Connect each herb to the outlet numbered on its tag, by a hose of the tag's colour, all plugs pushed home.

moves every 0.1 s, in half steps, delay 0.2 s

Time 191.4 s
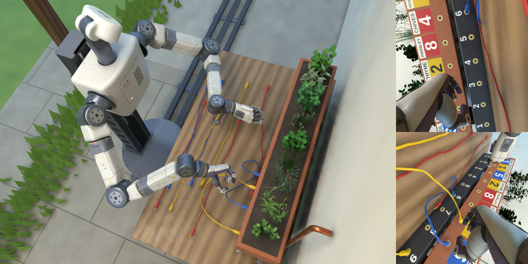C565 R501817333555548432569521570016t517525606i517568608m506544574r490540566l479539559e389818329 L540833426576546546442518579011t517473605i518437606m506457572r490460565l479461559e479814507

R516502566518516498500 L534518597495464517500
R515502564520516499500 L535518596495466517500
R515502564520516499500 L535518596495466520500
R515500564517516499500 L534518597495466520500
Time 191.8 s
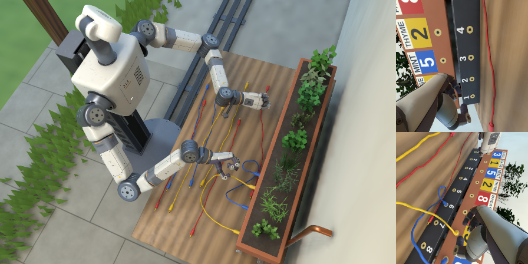C565 R504817345549555433576511564016t517525606i517568608m506544574r490540566l479539559e395822336 L546837445559555559424514563015t517474606i517432608m506457574r490460566l478461560e479814512

R515500562517516499500 L532518590494468519500e501488523
R513500549514512499500 L525514574495474514500e502488518
R507500534510508498500 L518508549496482510500
R502502515506504500500 L508504524
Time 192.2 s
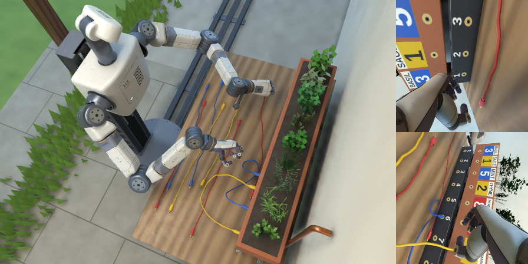C565 R507818360541565436583502555016t517525606i517568608m506544574r490540566l479539559e406826348 L552842467532565569408503540015t517474606i517431608m506457574r490460566l478461560e478812519

hold
R500500500
hold
L500500500
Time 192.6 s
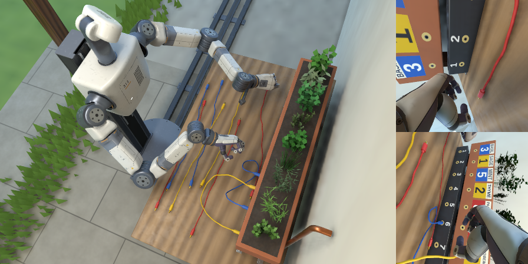C565 R507818363539567437585500553016t517525606i517568608m506544574r490540566l479539559e407827349 L554842472526567569406500535015t517474606i517431608m506457574r490460566l478461560e478812519

hold
L500508500
L501524499500502500500
L501542499501504501500
L501556499500506500500
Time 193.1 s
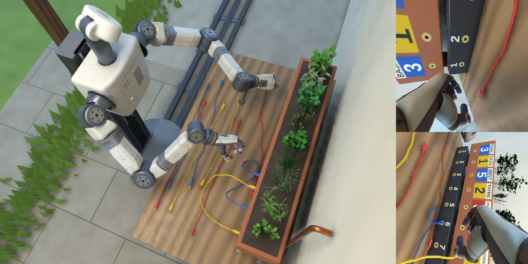C565 R507818363539567437585500553016t517525606i517568608m506544574r490540566l479539559e407827349 L554843472526567569406501535015t517474606i517431608m506457574r490460566l478461560e478812519

L500556497
L499546499500502500500
L500530500t500495500i500505500
L501516499
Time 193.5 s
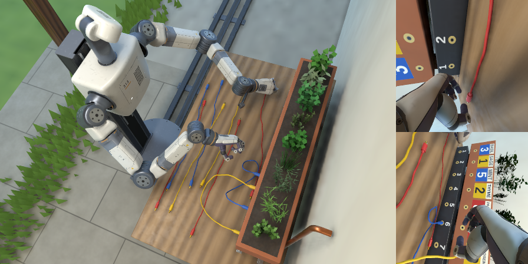C565 R507818363539567437585500553016t517525606i517568608m506544574r490540566l479539559e407827349 L554853471528567569407500538015t517474606i517431608m506457574r490460566l478461560e476815519

Li501505500
Li501505500
Li501505500
Lt500498500i500505500
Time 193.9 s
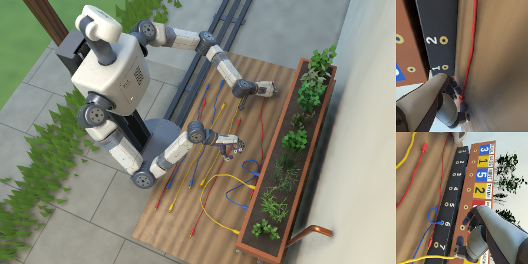C565 R507818363539567437585500553016t517525606i517568608m506544574r490540566l479539559e407827349 L554857471528567569408500538008t517470606i518436608m506457574r490460566l478461560e475817518

Lt500497500i500505500
Lt500496500i500505500
Lt500501499i500501499
L499502501t501497498i501504497m500500499r500500498l501500499
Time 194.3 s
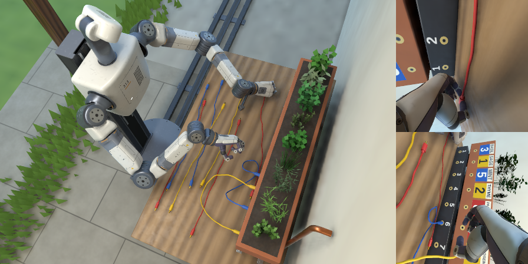C565 R507818363539567437585500553016t517525606i517568608m506544574r490540566l479539559e407827349 L554857471528567569408500538004t517468607i518441608m506457574r490460566l478461560e475817518

Lt501492496i502508495m500500497r500500497l501500497
Lt501494497i501506497
Lt501495498i501505498m500500497r500500497l501500497
Lm500500497r500500497
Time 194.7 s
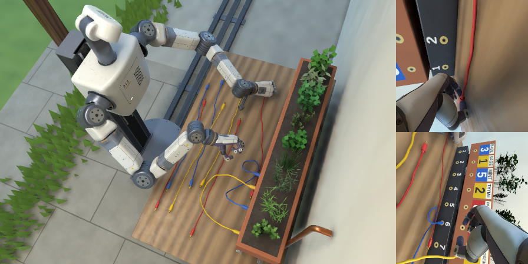C565 R507818363539567437585500553016t517525606i517568608m506544574r490540566l479539559e407827349 L554857471528567569408500538003t518467606i519442608m506457572r490460564l479461558e475817518

Lt500496498m500500497r500500497l501499498
Lt500495498i501507497m500500497r500500497l500500498
Lt500494497i501508496m500500497l500500498
L502496504t501492496i502510495m500500497r500499497l500500498
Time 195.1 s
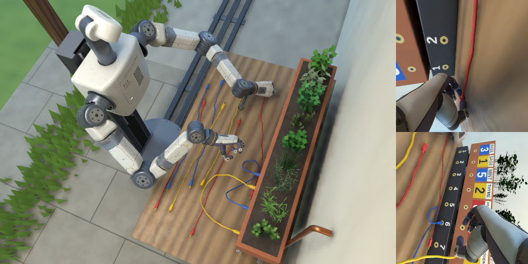C565 R507818363539567437585500553016t517525606i517568608m506544574r490540566l479539559e407827349 L554857471528567569408500538002t518467606i519442608m506457569r490460561l479460555e475817518

L502488510t501490495i502511494m500500497l500499498
R503502503500502500500 L500476521t501494497i501507496m500500497r500499498
R505504507500504500500 L498470533500498500500t501496498i500505497m500499498r499499498l500499499
R506506511500506500500 L497472545500496500500l500499499
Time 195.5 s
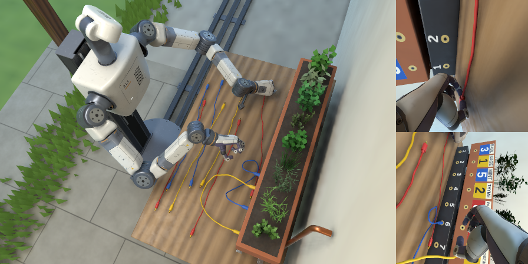C565 R508818363539567437585500553016t517525606i517568608m506544574r490540566l479539559e407827349 L554856472528567569408500538002t518467606i519442608m506457565r490459558l479460552e475816519

R509508514500508500500 L494478551500494500500m500499499r499499499e495480541
R512510516500510500500 L493484556500492500500r500498499l500499499
R514510518500510500500 L492486557500492500500
R514510518500510500500 L490486556500492500500
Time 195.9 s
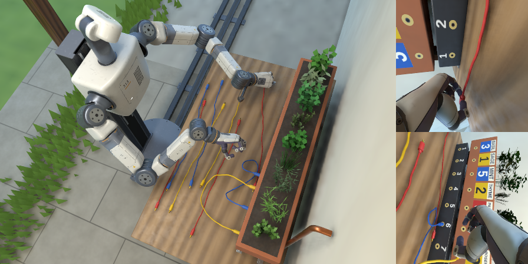C565 R509820365536567435588500548016t517525606i517568608m506544574r490540566l479539559e409827353 L553850484526567570406500534003t518467606i519442608m506455563r490458556l478459551e474812529

R514510518500510500500e519498517 L493484556500492500500
R514512518500512500500e519492512 L493486556500492500500
R515512519500512500500e520490510 L493486556500492500500
R520514523500514500500e522492520 L492486554500492500500
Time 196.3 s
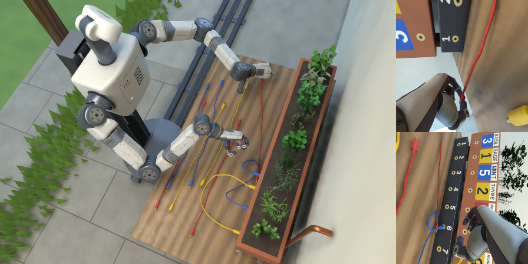C565 R512822369530567432591500541016t517525606i517568608m506544574r490540566l479539559e413827357 L551847495522567571404500529003t518467606i519442608m506455563r490457556l478458551e471809537

R526522534500516500500 L490490556
R532528542500518500500 L490492559501496501500
R537530546499520499500 L490492559
R537532546499522499500 L489492557500498500500
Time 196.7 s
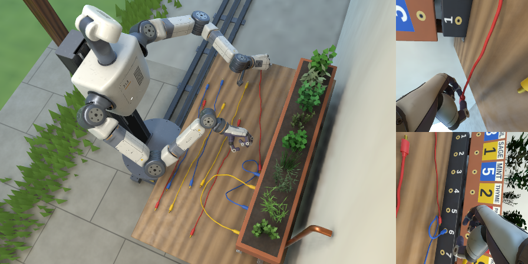C565 R517826375522567429595500530016t517525606i517568608m506544574r490540566l479539559e419826364 L549844507519567572403500525003t518467606i519442608m506455563r490457556l478458551e468805545

R535534548500522500500e541476550 L489492557
R535532548500520500500e546462536 L489492557500498500500
R538530545500520500500e551450533 L489492557
R535530539500518500500e546452533 L490494550499498501500
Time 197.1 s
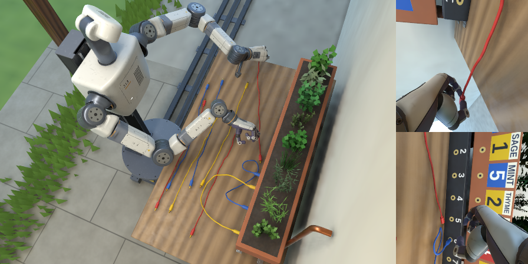C565 R523832384512567427599500517016t517525606i517568608m506544574r490540566l479539559e425823373 L547843518518567572403500524003t518467606i519442608m506455563r490457556l478458551e464801552

R526522531500514500500e536458529 L494494540
R515514519500510500500e522472520 L496496523500498500500
R506506508 L496496510
R501502501 L499498501
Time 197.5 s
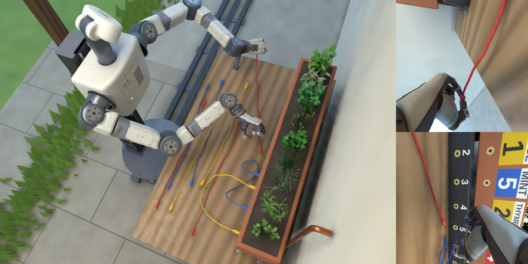C565 R529838391503566425600500504016t517525606i517568608m506544574r490540566l479539559e435812381 L545842528517567572403500523003t518467606i519442608m506455563r490457556l478458551e459794560

hold
hold
hold
R507506493500494500500e499494483 L499504489
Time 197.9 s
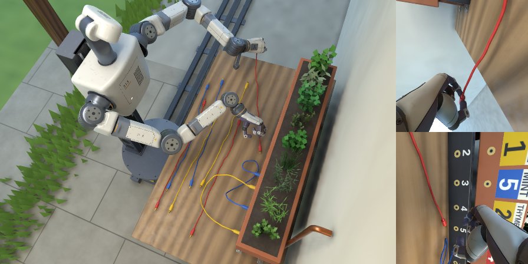C565 R530838392502567425600500503016t517525606i517568608m506544574r490540566l479539559e436812381 L545841528517567572403500523003t518467606i519442608m506455563r490457556l478458551e459794560

R513514485500486500500e500488467 L499506475
R521524473500480500500e496488453 L496508459
R527530467503476500500e494488449 L496510451
R524528470503476500500e492496458 L498510455
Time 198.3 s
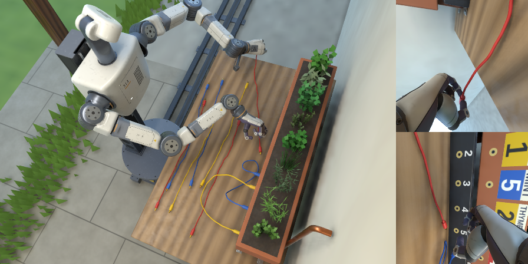C565 R532840389509566426599500512016t517525606i517568608m506544574r490540566l479539559e436810376 L545842523517567572403500523003t518467606i519442608m506455563r490457556l478458551e461797557

R519518479500482500500e493496472 L498508466
R509510490500490500500e495500488 L499504483
hold
hold
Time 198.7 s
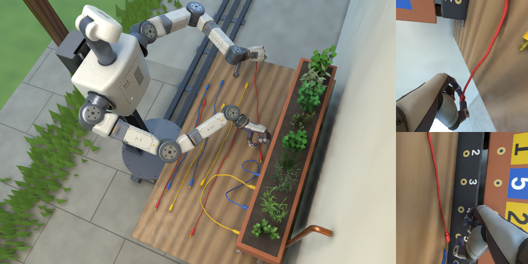C565 R537845384518567428597500524016t517525606i517568608m506544574r490540566l479539559e435809370 L544844516517567573403500523003t518467606i519442608m506455563r490457556l478458551e463801553

hold
R500500503500504500500 L498498511
R500500508500508500500e511490512 L497496524
R501500517500512500500e517482520 L495494541
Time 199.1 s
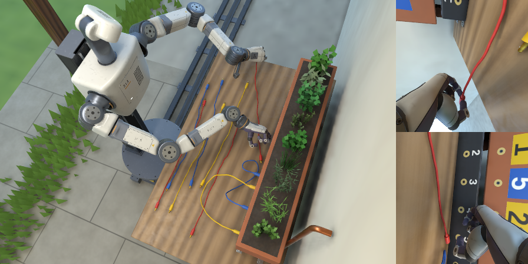C565 R537845384518567428597500524016t517525606i517568608m506544574r490540566l479539559e434809370 L544844517517567573403500523003t518467606i519442608m506455563r490457556l478458551e463800553

R500500521500516500500e520480529 L494494554
R500500521500518500500e519482536 L495492560
R500500518500518500500e518482537 L495492557
R499500516500514500500e516482530 L495492547
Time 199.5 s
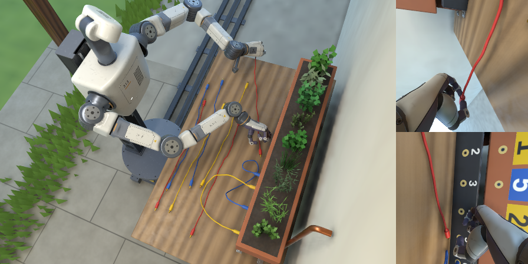C565 R537845388510567426599500513016t517525606i517568608m506544574r490540566l479539559e438806376 L543843527517567573403500523003t518467606i519442608m506455563r490457556l478458551e459794560

R501498511500510500500e511486523 L496494534t499496497
R500500506500506500500e506492514 L498498517
hold
hold
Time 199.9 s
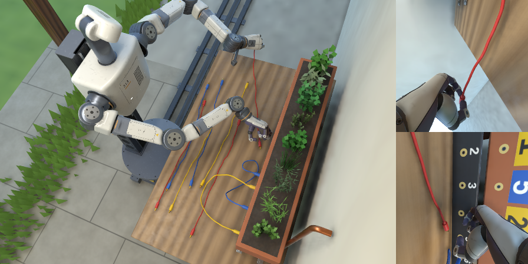C565 R536845390504567426600500506016t517525606i517568608m506544574r490540566l479539559e440803380 L542841534517567573403500523003t518467606i519442608m506455563r490457556l478458551e456789564

hold
R501516501500502500500e503496508
R503534503500504500500e505492518
R503548503500504500500e507496525
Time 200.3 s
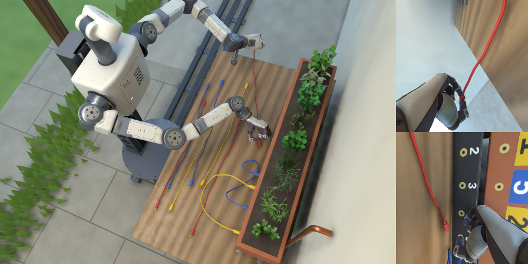C565 R536845390504567426600500505016t517525606i517568608m506544574r490540566l479539559e441803381 L542842534517567572403500523003t518466606i519442608m506455563r490457556l478458551e456789564

R503550503500504500500t500505500i500495500e506498529
R503542500e501502525
R501526501t501504500i501495500
R500512500t501502500i501495500
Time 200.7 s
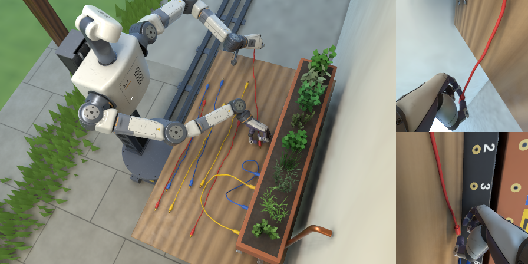C565 R537856391501567426600500502011t517529606i517565608m506543574r490540566l479539559e442802387 L542842534517567573403500523003t518466606i519442608m506455563r490457556l478458551e456789564

R500504500i500495500
Rt500502500i500495500
Rt500503500i500495500
Rt500504500i501495500
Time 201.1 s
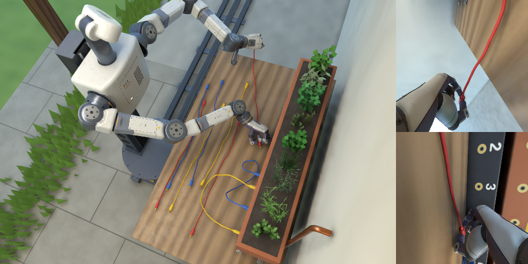C565 R537857391501567426600500502006t517531606i518560608m506543574r490540566l479539559e441802388 L542841534517567573403500523003t518466606i519442608m506455563r490457556l478458551e456788564

Rt500499500i500499500
Rt501503498i501496497m500500499r500500499l500500499
Rt501508495i501492494m500500497r500500497l500500497
R500502500t501510495i502491495
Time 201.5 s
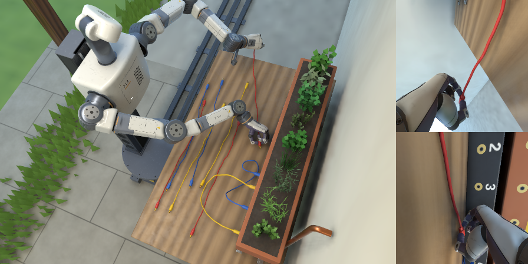C565 R537857391501567426600500502004t517532607i518558608m506543574r490541566l479539559e442802388 L542842534517567573403500523003t518466606i519442608m506455563r490457556l478458551e456789564

Rt501507496i502492496m500500497r500500497
Rt501503498i501496498m500500497r500500497l501501498
Rt500504498i500494497m500500497l501501498
Rt500505497i500493496m500500497r500500497l500501498
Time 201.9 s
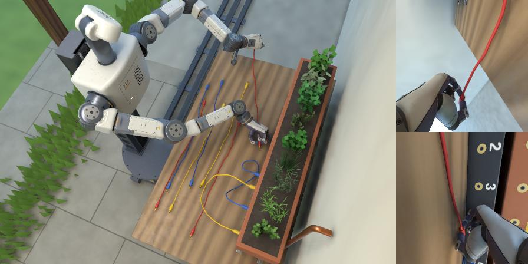C565 R537857391501567426600500502003t518533606i519558608m506544571r490540562l479540556e441802388 L542841534517567572403500523003t518466606i519442608m506455563r490457556l478458551e456789564

Rt500506497i501492496m500500497l500500498
R500500500t501508495i502490494m500500497r500501497l500500498 L500500497
R497490495t501509495i502489494m500500497l500500498 L499496483500506503500
R494474486t501508496i502491495m500500497r500501498l500501498 L497492462502512507500
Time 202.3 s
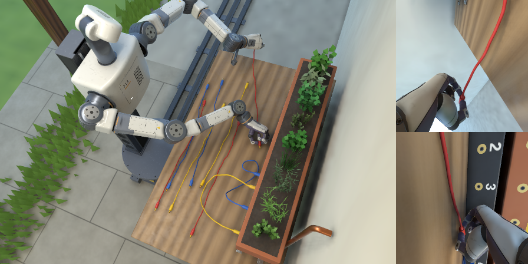C565 R537857391501567426600500502003t518533606i518558608m506544566r490541559l479541553e441802388 L542842534517567573403500523003t518466606i519442608m506455563r490457556l478458551e456789564

R486450471503496505500t500504498i501494497m500501498r499501498 L492484431505520512500
R478434456505490512500t500503498i501495497m500501498l500501499e495470404 L488480409507526517500
R471424439508486518500m500501499r499501499e490460389 L486478396507530519500
R468422434511482523500t500505497i501493496r500501499e481456392 L486478393508532518500
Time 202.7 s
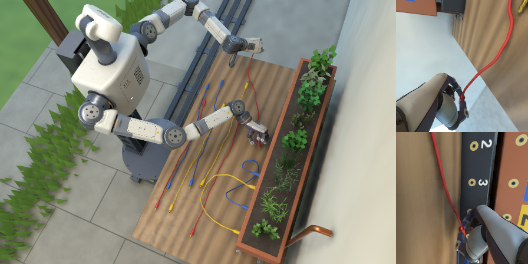C565 R534848386501568427600504505003t518533606i518558608m506544563r490542556l478542551e441800375 L541839522521566572407491535003t517466606i519442608m506455563r490457556l478458551e459792561

R465422434511480526500t500506497 L487478394509532516500
R465418434509480526500t501507496i502491495 L487476394509532516500
R467420432509480526500t500508495i502490494 L486478396509532516500e544518445
R467424432507478525500t500510495i502489494 L486478396509534514500
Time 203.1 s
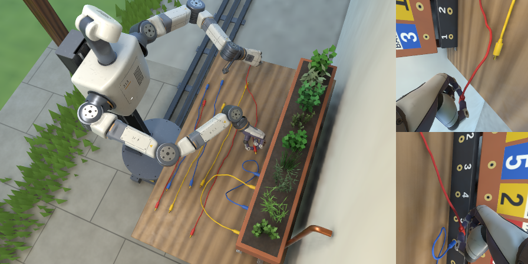C565 R528834374499573431597518518003t518533606i518558608m506545563r490543556l478542551e438793359 L539835502528565571417479552003t517466606i519442608m506455563r490457556l478458551e464796554

R462434428506476524500 L487480397509534511500
R460446424504476522500t500508496i502491495 L487484394509536508500
R457470416502474518500t500509495i502490494 L486488393507536507500
R453488409501470514500t500505497i501493496r500501500e442488432 L486490393506536505500
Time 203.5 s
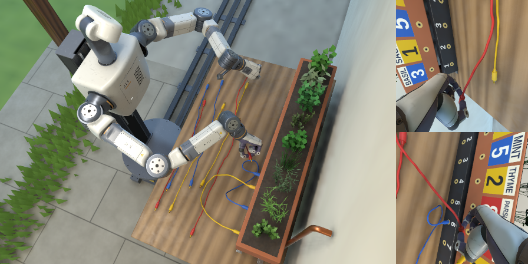C565 R519819358498575434587534536003t518533606i518558608m506545563r490543556l478542551e430784341 L536830478541563566437467570003t517466606i519442608m506455563r490457556l478458551e475801539

R451500405500468508500t500503498i501495497e431494430 L486490396503536503500
R449500404500468503500 L484490395501536501500t501497498i501506497
R448500405501468496500 L484490395497538500500
R448500405504470490500 L486492396496538499500
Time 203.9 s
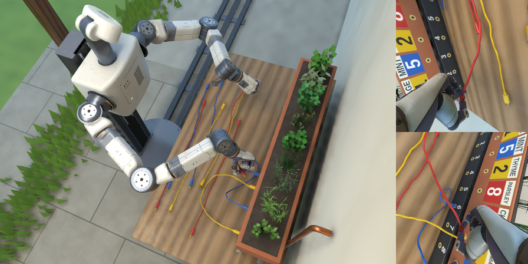C565 R510817338507576435574540554003t518533606i518558608m506545563r490543556l478542551e415782327 L534828455556562555458463583003t518466606i519442608m506455563r490457556l478458551e480804526

R448500405505470486500 L486492396493536499500t500496498
R448500405505472483500 L484492395491536498500
R451504408506472481500 L486490393487536496500
R456512415508474483500 L486490396484534499500
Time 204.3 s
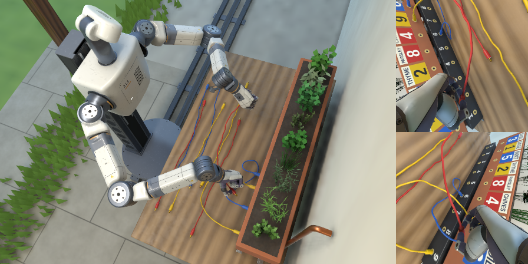C565 R501817322525576440565533569003t518533606i518558608m506545563r490543556l478542551e400784318 L531826435567563539479466592003t518467606i519442608m506455563r490457556l478458551e483805517

R471540439509474481500 L486490396483534501500i500507497e507500456
R490568467510476480500 L487490397482534500500
R504592487512478478500 L489492396480534501500t500495497i501508496
R511600497512478478500e488552513 L487494397482532502500t501493496i502509495
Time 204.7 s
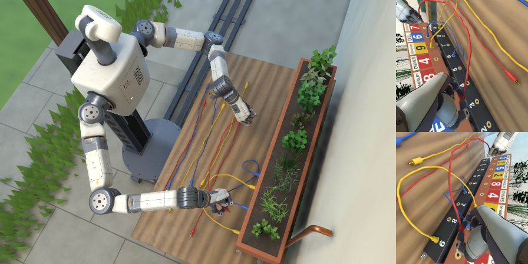C565 R494825307549574453553518583003t518533606i518558608m506545563r490543556l478542551e380789312 L528824409575565511505478597003t518467606i518442608m506455563r490457556l478458551e485806505

R514602505512480478500 L487492397480532504500t501492496i502510494
R519594509510482480500t500505497i501493497 L492494398479532505500t501491495i502511493
R528568523508486485500 L509500415480528504500t500489494i502512493
R536538532504492493500 L529510435483524504500
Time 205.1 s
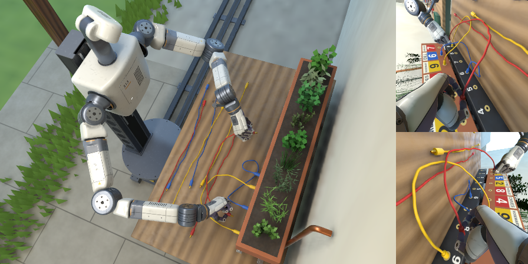C565 R497845307565568467542503591003t518533606i518558608m506545563r490543556l478542551e379801316 L526822386572567485528492596003t518467607i518442608m506455563r490457556l478458551e485806493

R533514532 L536514463489516503500
R525506526 L530512481
L517506493t500491495i502510494
R503500505t500506497 Lt500495497i501507496
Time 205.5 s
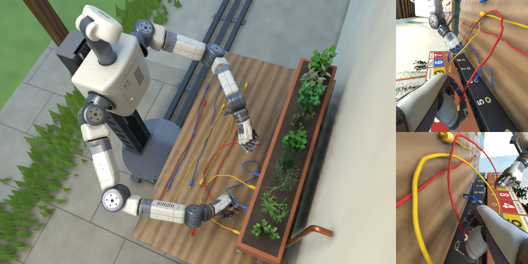C565 R504850313568567471539500592003t518533606i518558608m506545563r490543556l478542551e385806320 L531825376568567471539500592003t518467607i518442608m506455563r490457556l478458551e485805487

R500500500t500507497i501492496 Lt500496498i501506497
Rt500505497i501493497
R503500500t500507496i501492496 L503502500
R512500495500498503500t501509496i502490495 L512502495500502500500
